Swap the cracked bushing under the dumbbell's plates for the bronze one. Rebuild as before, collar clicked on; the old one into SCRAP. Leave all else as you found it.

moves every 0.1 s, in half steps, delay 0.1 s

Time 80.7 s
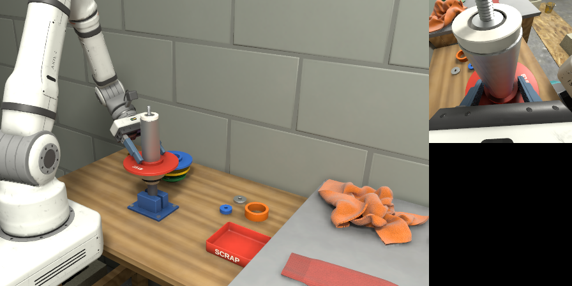C523 R461621510557562446431500427066e415505495

R496394502
R498394501
R497396499
R497398499
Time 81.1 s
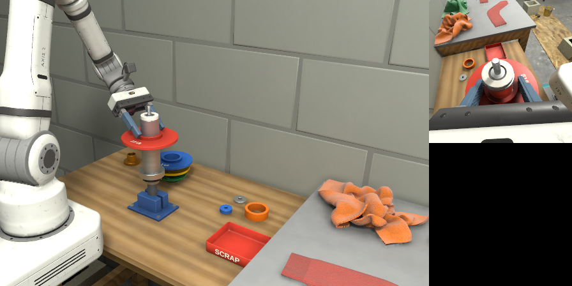C523 R461602510557562446431500427067e411499480

R497398499
R500400500
R500408500
R496420506
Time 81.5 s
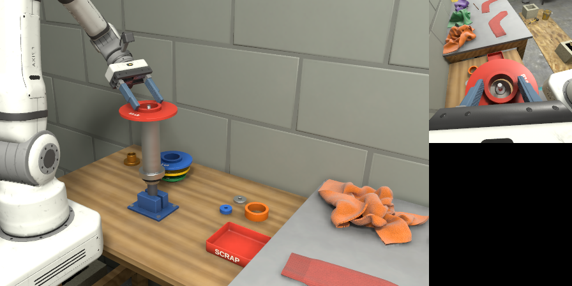C523 R461582510557562446431499427066e407495467

R485442526499498498500
R471460551499496498500
R467480581499494498500
R469494602500492500500
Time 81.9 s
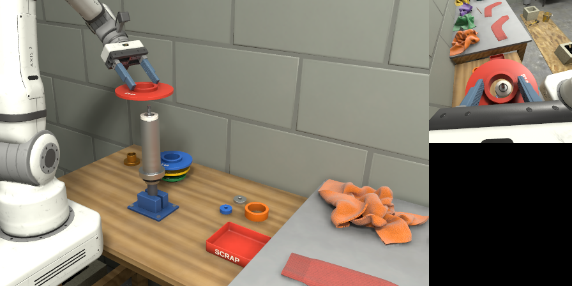C523 R457572516558562447432500426066e406495464

R484512613500492500500
R501528612500492500500
R521548602499492498500
R533564590499490498500
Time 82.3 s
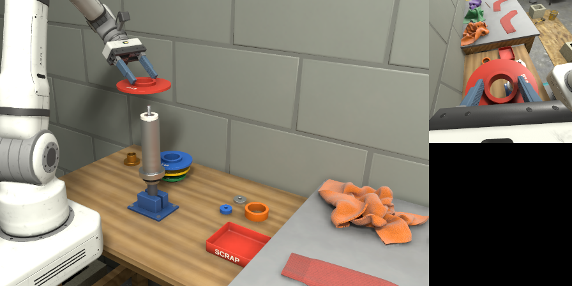C523 R455576538560563450436499423066e407499481

R540578574499492498500
R543586562499492498500
R542596550499492498500
R538602538499490498500
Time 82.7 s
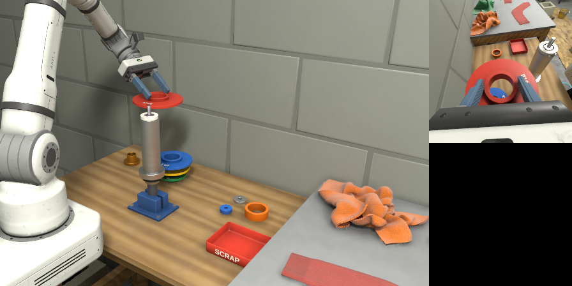C523 R462592553563562453441499419066e411507499

R530608526500492500500
R525610518500492500500
R518612512499492498500
R512610508499492498500
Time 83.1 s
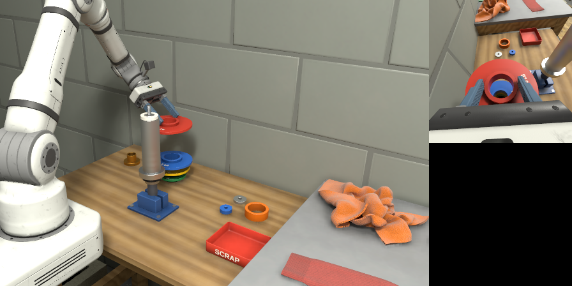C523 R469614558565562457446499416066e416516512

R506594504
R502574499500496500500
R499548498
R497530497
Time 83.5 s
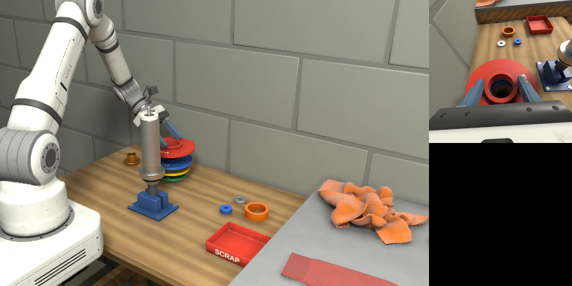C523 R470633559567562460449500414066e418525522

R498512501
R499508498499500498524
R499502498
R499504498
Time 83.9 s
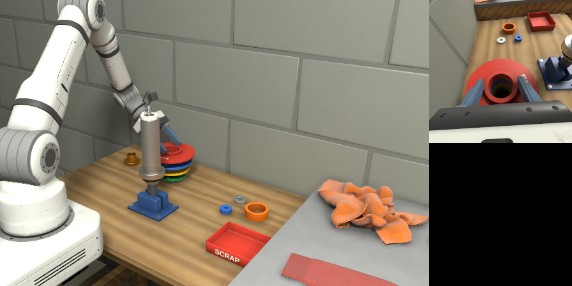C523 R470636559567562460449500414066e419528524

hold
hold
hold
hold
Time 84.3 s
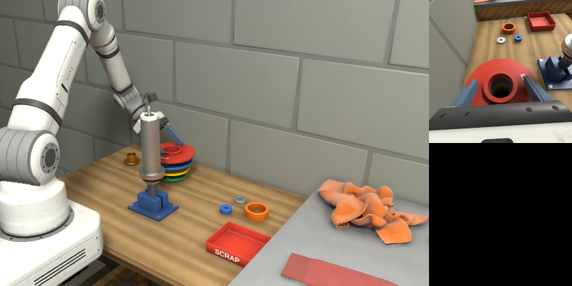C523 R470637559568562460449500414090e419528525

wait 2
R500484500
R499466498
R491444489500504500500
R480432474500508500490
R468422455501510502500
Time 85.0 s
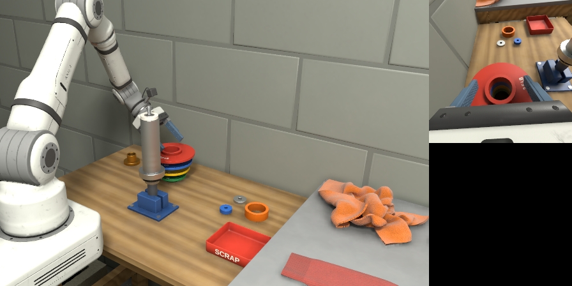C523 R469631558567562459448500414090e418525522

R457418438501512502500
R450420426500514500500
R446422423500514500500
R447426420498514501500
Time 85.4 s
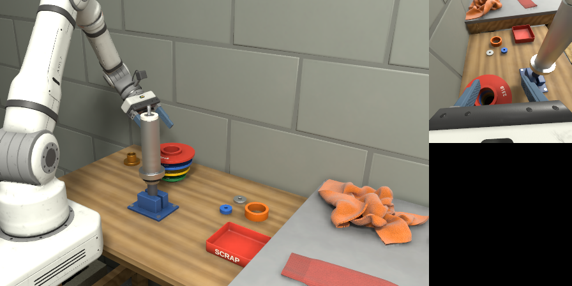C523 R462615547564562455442500419080e413513509

R449428415498514501500
R456436414497514499500
R465444415497512499500
R487466427498510501500
